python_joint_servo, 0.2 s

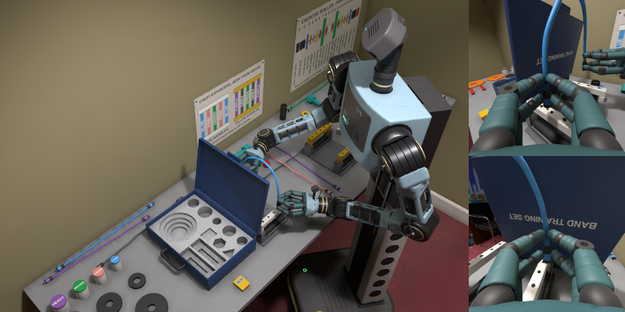R joints -15 20 -2 88 124 -52 -26, 448 -159 181, 62 78 -1, 78 -62 5, 1, tips 19 -9 132, 19 9 132, -19 12 130, -19 -12 130. L joints -26 14 -49 93 51 47 31, 334 5 171, 97 -24 4, -24 -97 -8, 1, tips 19 6 132, 19 -11 132, -19 -11 131, -19 12 130. Torso joints 831. Base. Camera 694 1077 1447, -13 -72 -68, -98 18 0
right.servo_j([-0.267, 0.351, -0.043, 1.535, 2.159, -0.904, -0.449])
right.gripper.move(0.001)
right.move_thumb(0.019, -0.009, 0.132)
right.move_index(0.019, 0.009, 0.132)
right.move_middle(-0.019, 0.012, 0.130)
right.move_ring(-0.019, -0.012, 0.130)
left.servo_j([-0.447, 0.240, -0.860, 1.626, 0.882, 0.821, 0.538])
left.gripper.move(0.001)
left.move_thumb(0.019, 0.006, 0.132)
left.move_index(0.019, -0.011, 0.132)
left.move_middle(-0.019, -0.011, 0.131)
left.move_ring(-0.019, 0.012, 0.130)
torso.move(0.831)
base.move(0.000, 0.000, 0.000)

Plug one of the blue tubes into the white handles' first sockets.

right.servo_j([-0.263, 0.317, -0.074, 1.551, 2.131, -0.831, -0.414])
right.gripper.move(0.000)
right.move_thumb(0.019, 0.020, 0.113)
right.move_index(0.019, -0.030, 0.102)
right.move_middle(-0.019, -0.024, 0.105)
right.move_ring(-0.019, 0.023, 0.106)
left.servo_j([-0.472, 0.056, -0.804, 1.562, 0.920, 0.900, 0.440])
left.gripper.move(0.000)
left.move_thumb(0.018, -0.022, 0.113)
left.move_index(0.019, 0.030, 0.102)
left.move_middle(-0.019, 0.025, 0.105)
left.move_ring(-0.019, -0.024, 0.106)
